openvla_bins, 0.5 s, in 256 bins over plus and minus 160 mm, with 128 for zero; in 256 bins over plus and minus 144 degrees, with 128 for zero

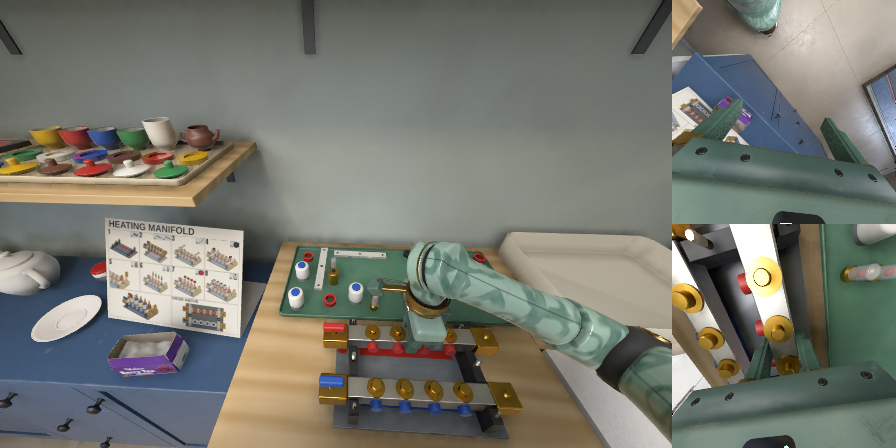R 150 232 466, -1 80 60, 4 -60 80, 32. L -477 243 189, -1 81 59, -80 34 -48, 110. Base. Head -6 36. Camera 1430, 0 -81 -58

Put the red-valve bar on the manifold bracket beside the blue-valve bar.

128 140 136 128 128 128 58 128 128 128 128 128 128 255 128 128 128 128 128
